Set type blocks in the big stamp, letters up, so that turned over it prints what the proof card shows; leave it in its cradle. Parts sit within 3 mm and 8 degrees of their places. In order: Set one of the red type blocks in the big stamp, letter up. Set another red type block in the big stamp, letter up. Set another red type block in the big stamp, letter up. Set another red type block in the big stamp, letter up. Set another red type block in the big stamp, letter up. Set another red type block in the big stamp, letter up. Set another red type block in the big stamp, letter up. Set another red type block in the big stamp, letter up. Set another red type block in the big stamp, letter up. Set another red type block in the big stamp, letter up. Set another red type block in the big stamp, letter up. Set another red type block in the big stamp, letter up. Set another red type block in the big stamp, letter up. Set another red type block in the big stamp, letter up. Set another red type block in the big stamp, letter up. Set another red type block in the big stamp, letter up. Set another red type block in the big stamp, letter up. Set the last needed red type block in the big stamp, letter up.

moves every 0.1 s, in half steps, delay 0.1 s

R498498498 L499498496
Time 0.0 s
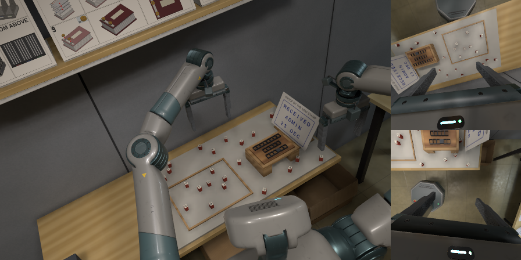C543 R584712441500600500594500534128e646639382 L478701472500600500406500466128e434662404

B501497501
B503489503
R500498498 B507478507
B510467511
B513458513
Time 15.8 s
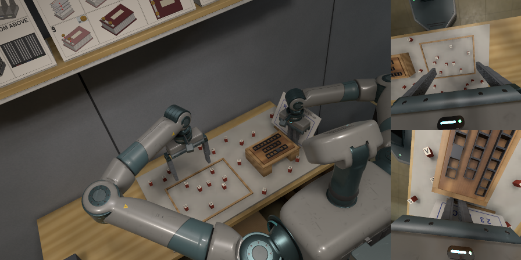C543 R561778502500600501440499580013e646709495 L455732443500600500413500452128e404673375

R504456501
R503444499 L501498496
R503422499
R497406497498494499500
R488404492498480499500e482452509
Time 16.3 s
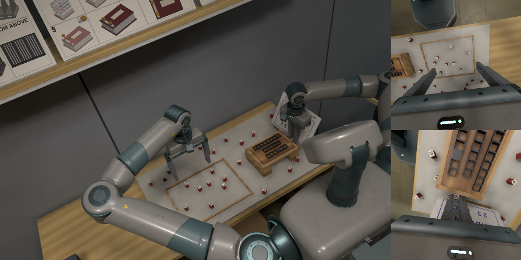C543 R562768502500600501440499580014e647703496 L455732443500600500413500452128e404673374

R473418485498458499500
R455440477500430500500
R437464472500408500500
R427480467500392500500
R422488463500384500500
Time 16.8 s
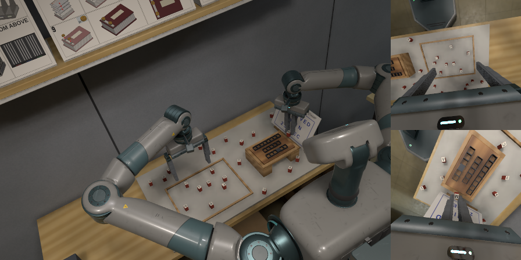C543 R554755499500600500414500551013e637698499 L455732443500600500413500452128e404673374

R420490462500380500500e414496519 Le501502503
R422494463502384501500e419498517
R429500467501392503500e423500512
R440510471499410502500
R458520479499436502500
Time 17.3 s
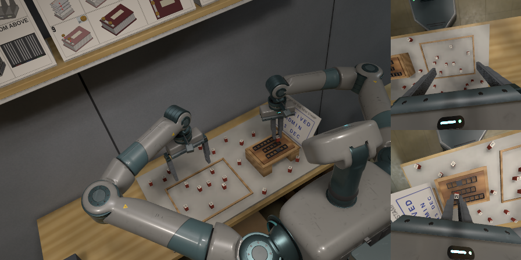C543 R539754492500600500403500476013e622698502 L455732443500600500412500452128e404673374

R475524486499460502500
R490518493
R497512497
hold
hold
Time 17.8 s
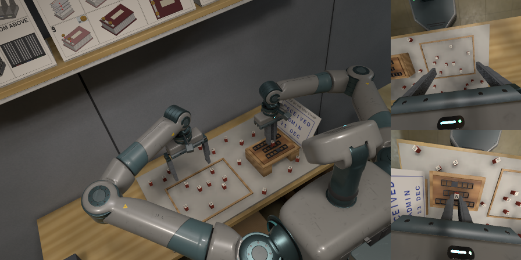C543 R535757490499600500411499454013e619700502 L455732443500600500412500452128e404673374

hold
hold
R501498498497500497500
R500498500491498495500
R499498502488496492500
R499500502487496494500
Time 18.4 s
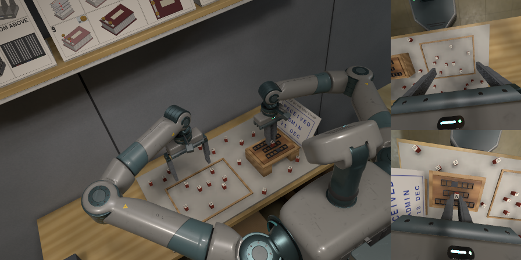C543 R535758490501600497411499454013e618700502 L455732443500600500413500452128e404673374

R499500502491498495500
hold
hold
hold
hold
